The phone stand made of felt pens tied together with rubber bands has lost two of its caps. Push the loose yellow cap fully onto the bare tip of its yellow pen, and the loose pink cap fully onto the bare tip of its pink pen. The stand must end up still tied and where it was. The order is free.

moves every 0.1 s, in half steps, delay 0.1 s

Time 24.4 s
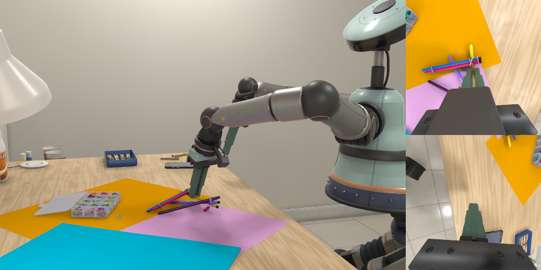C510 R517587635466590474407464497000e592546695 L495602567478593528579500562006e564528510

R481508474481524503500 L528500536
R479508473481524503500 L528500536
R479510473480524500500 L528502536498500499500
R480510476480524500500 L527502538
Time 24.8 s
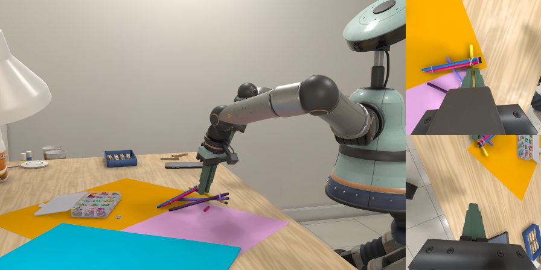C510 R513589630459586468409464520000e592550694 L501602575478593528579500562006e564526511

R480508476479524502500 L528502536
R481508474478522501500 L528504536
R479510473477522498500 L528506536
R480510476477524498500 L528506536
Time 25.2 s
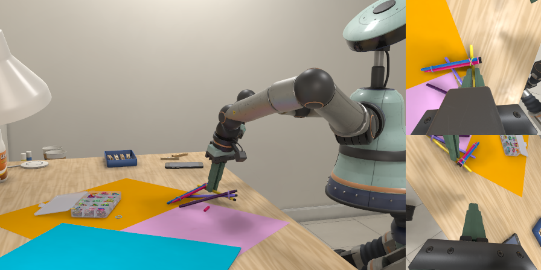C510 R508591624453580463414469541000e591553692 L507603584478594527579500562006e562522515

R481510474476524500500 L526504535
R481510474476522500500 L522502529e492478523
R479512473475522498500 L515500520
R479512473473522497500
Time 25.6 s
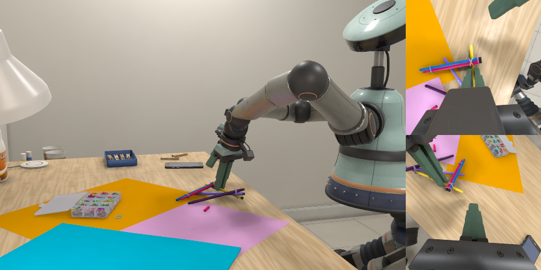C510 R504594619446573458423478560000e590558690 L512604591478594527579500562006e560518519

R481512474473522497500 L501500503
R481516474471522496500
R483520475475520498500
R487532479485512500500
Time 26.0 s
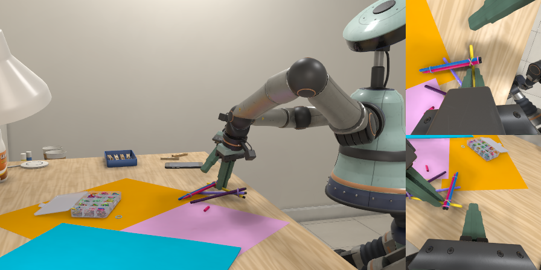C510 R500597613441565453434495575000e590564686 L513604593479594528579500562006e560517520

R494538484
R497526492
hold
hold
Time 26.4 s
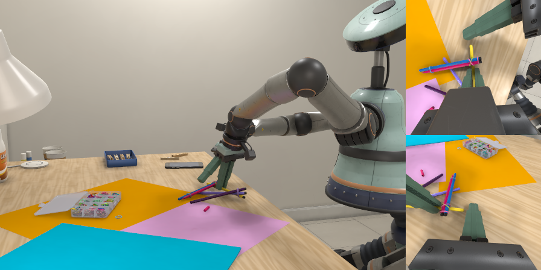C510 R498603609438562451438500579000e590569683 L513604592479594528579500562006e560517520

hold
hold
hold
hold
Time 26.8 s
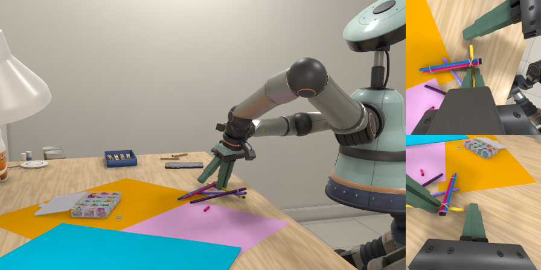C510 R498603609438562452438500578000e590569683 L513604592479594528579500562006e560517520

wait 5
R507504499
R512508497
R511508494
R508504492
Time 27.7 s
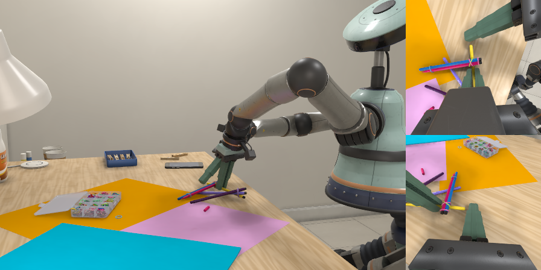C510 R499604609438562452438500578000e591569684 L513604592479594528579500562006e560517520

R506500492
R505500493
hold
hold
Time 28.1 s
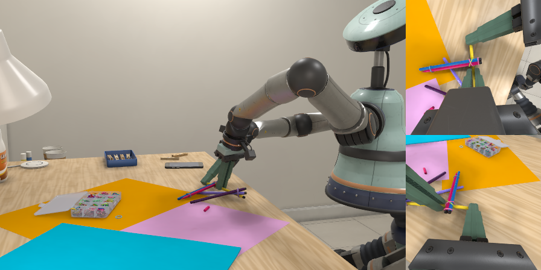C510 R501604608438562452438500579000e591569684 L513604592479594528579500562006e560517520

hold
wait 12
R502500496
R504500495
hold
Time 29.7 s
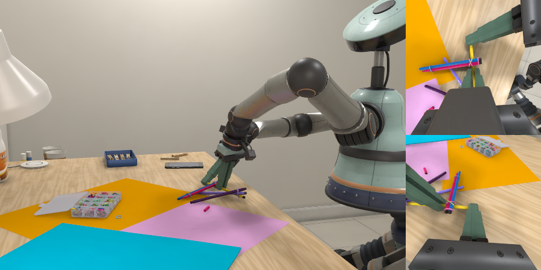C510 R501604607438562452438500579000e591569684 L513604592479594528579500562006e560517520

hold
R502500496
hold
hold
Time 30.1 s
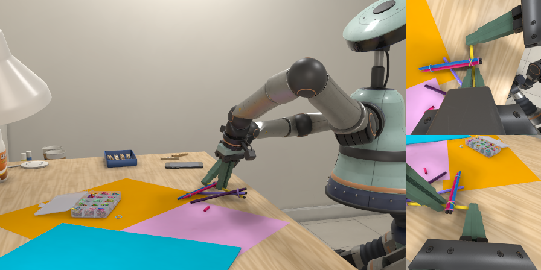C510 R501604607438562452438500579000e591569684 L513604592479594527579500562006e560517520

hold
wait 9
R502500495
R505500493
R506500492
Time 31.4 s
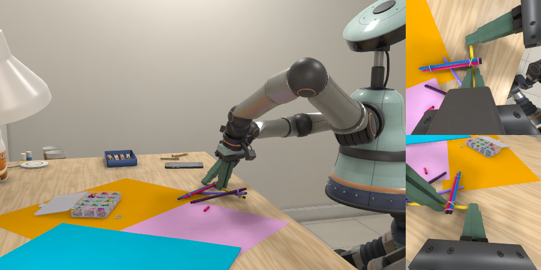C510 R501604607438562452438500579000e591569684 L513604592479594527579500562006e560517520

R507500490
hold
hold
hold
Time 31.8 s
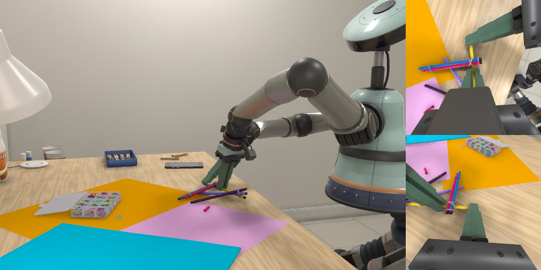C510 R501605607438562452439499579000e591569684 L514604592479594527579500562006e560517520

hold
hold
hold
hold
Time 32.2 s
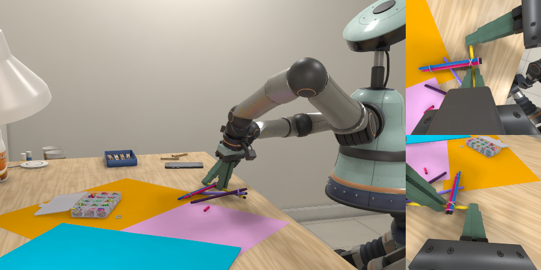C510 R501605607438562452439499579000e591569684 L514604592479594527579500562006e560517520

hold
hold
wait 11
R507498490
R509498489
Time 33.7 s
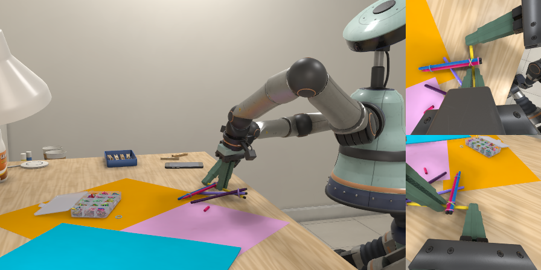C510 R501604607438562452439499579000e591569684 L514604592479594527579500562006e560517520

R510500487
R510500487
R508500486
R508500486
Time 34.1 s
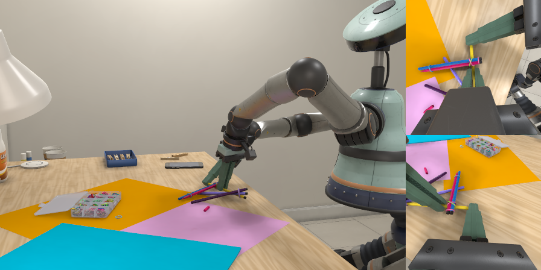C510 R502604607438562453439499579000e591569684 L514604592480594527579500562006e560517520

hold
hold
hold
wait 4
R503500493
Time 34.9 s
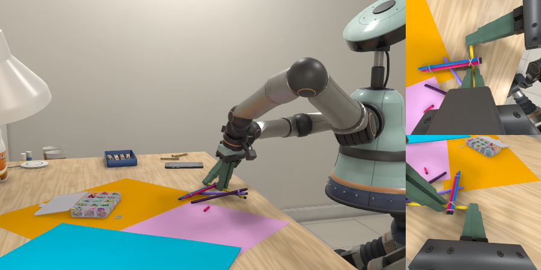C510 R502604606437562453439499579000e591569684 L514604592480594527579500562006e560517520

R498500499
R492500508
R489498515
R491492526 L499504502
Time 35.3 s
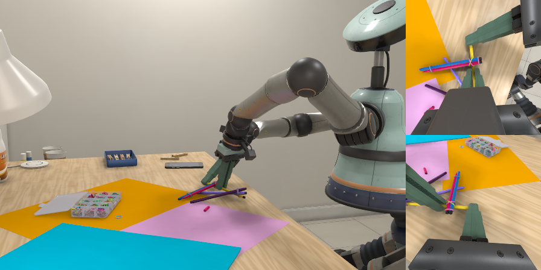C510 R500604608438562452438500579000e591569684 L513604592479594528579500562006e560517520

R498484534 L500510500
R511472535 L500512500
R520462533 L500510500
R524462526
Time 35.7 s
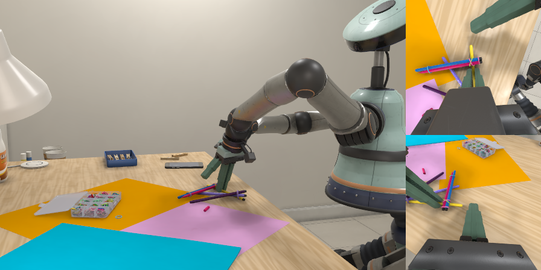C510 R501600615438562452438500579000e592568689 L513606592479594528579500562006e559517521

R521470518
R513484510
R505496504 L501502498
hold
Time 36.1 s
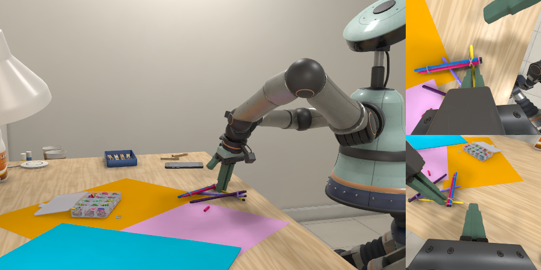C510 R505594618438562452438500579000e594566696 L513606593479594528579500562006e559517521

hold
L500502500
hold
hold
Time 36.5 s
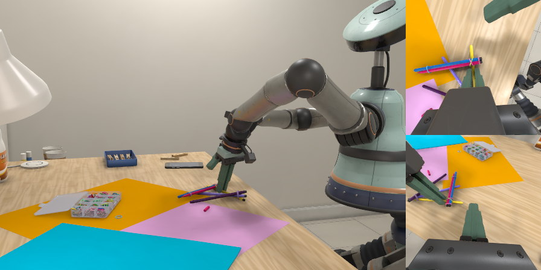C510 R505595618439562451438500579000e594566696 L513606592479594528579500562006e559517521

hold
hold
hold
hold
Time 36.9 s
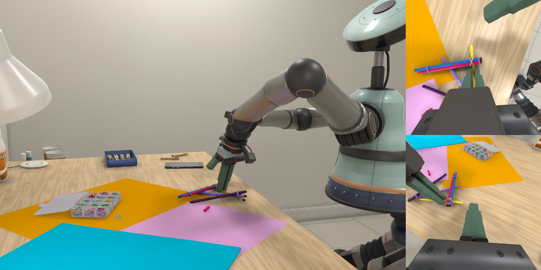C510 R505595618439562451438500579000e594566696 L513606592479594528579500562006e559517521

hold
hold
hold
hold
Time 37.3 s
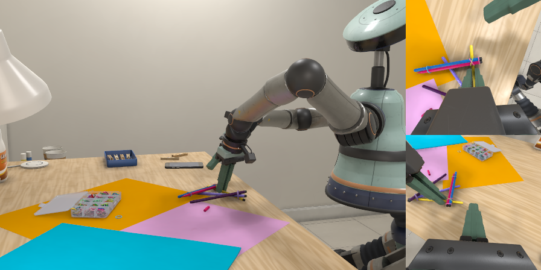C510 R505595618439562451438500579000e594566696 L513606592479594528579500562006e559517521

hold
hold
hold
hold
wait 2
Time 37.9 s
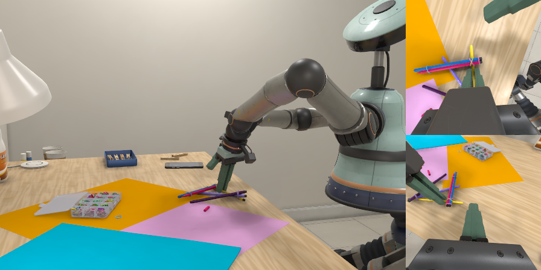C510 R505595618439562451438500579000e594566696 L513606592479594528579500562006e559517521

hold
hold
hold
hold
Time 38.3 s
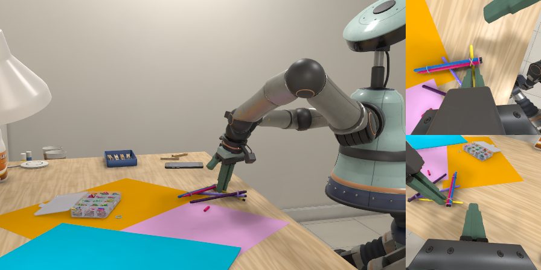C510 R505595618439562451438500579000e594566696 L513606592479594528579500562006e559517521

hold
hold
hold
hold
hold
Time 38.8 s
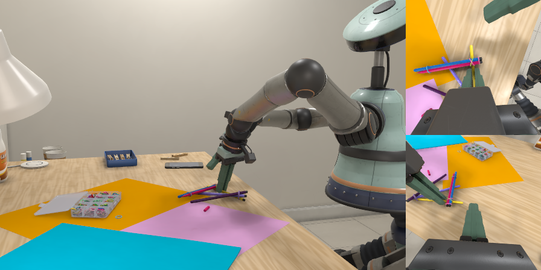C510 R505595618439562451438500579000e594566696 L513606592479594528579500562006e559517521

hold
hold
hold
hold
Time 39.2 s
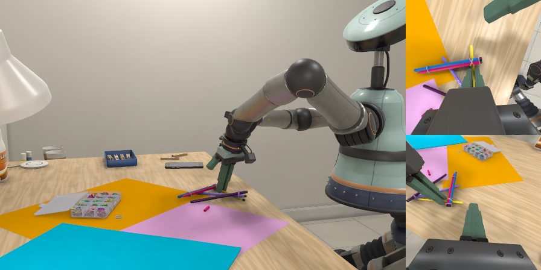C510 R505595618439562451438500579000e594566696 L513606592479594528579500562006e559517521

hold
hold
hold
hold
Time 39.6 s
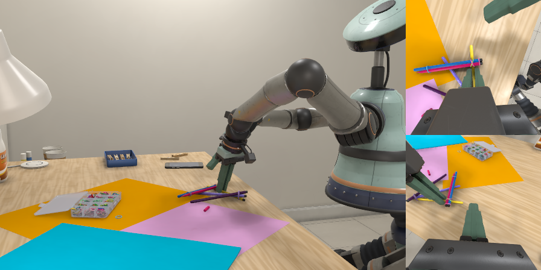C510 R505595618439562451438500579000e594566696 L513606592479594528579500562006e559517521

hold
hold
hold
hold
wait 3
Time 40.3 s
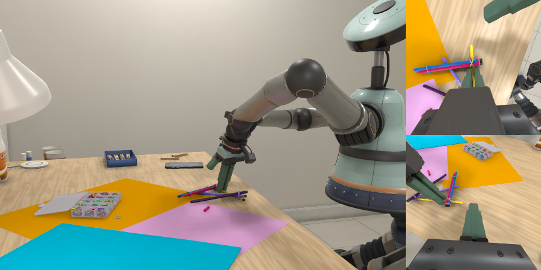C510 R505595618439562451438500579000e594566696 L513606592479594528579500562006e559517521

hold
hold
hold
hold
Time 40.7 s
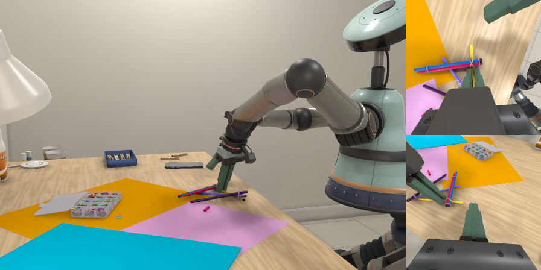C510 R505595618439562451438500579000e594566696 L513606592479594528579500562006e559517521

hold
hold
hold
hold
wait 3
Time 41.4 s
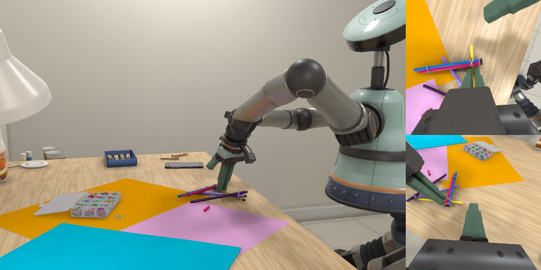C510 R505595618439562451438500579000e594566696 L513606592479594528579500562006e559517521

hold
hold
hold
hold
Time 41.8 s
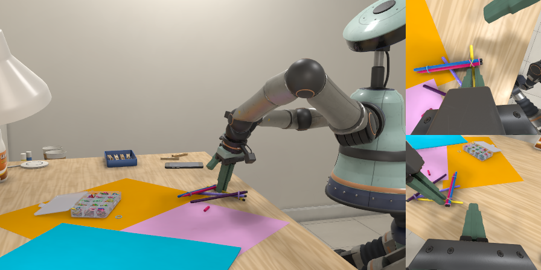C510 R505595618439562451438500579000e594566696 L513606592479594528579500562006e559517521

hold
hold
hold
hold
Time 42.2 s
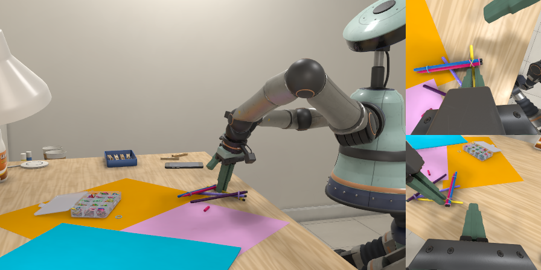C510 R505595618439562451438500579000e594566696 L513606592479594528579500562006e559517521

hold
hold
hold
hold
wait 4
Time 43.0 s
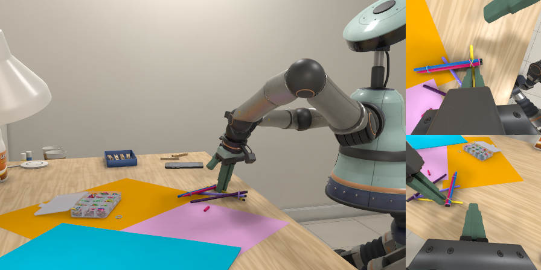C510 R505595618439562451438500579000e594566696 L513606592479594528579500562006e559517521

hold
hold
hold
L500500500500500500510
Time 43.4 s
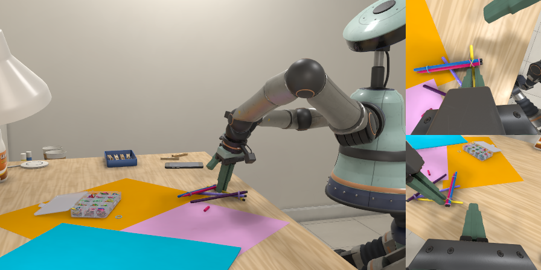C510 R505595618439562451438500579000e594566696 L513606592479594528579500562006e559517521

L500500500500500500508
hold
hold
L500498500
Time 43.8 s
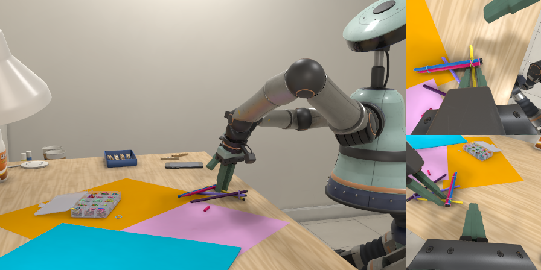C510 R505595618439562451438500579000e594566696 L513606592479594528579500562014e559517521

L500484500
L500470500
L495466507
L489472515
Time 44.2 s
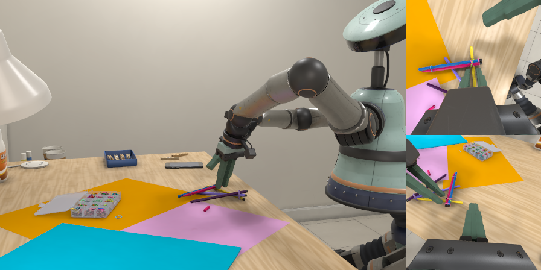C510 R505595618439562451438500578000e594566696 L513602593479594528579500562014e560517520

L478482525
L470492537
L470502539
L474508534
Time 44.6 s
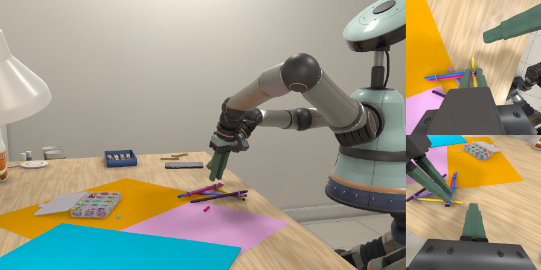C510 R505595618439562452438500579000e594566696 L508598599479594528579500562014e557514525

L481516524
L489522515
L496524505
L499520502
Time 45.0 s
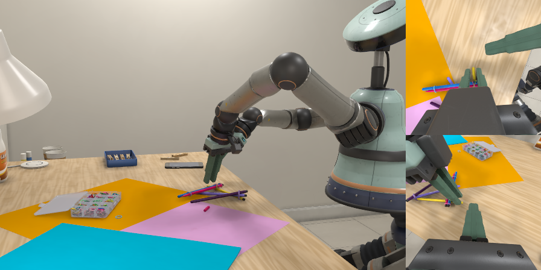C510 R505595618439562452438500579000e594566696 L505602603479594528579500562014e552514532

L500516500
L500512500
L500508500
hold
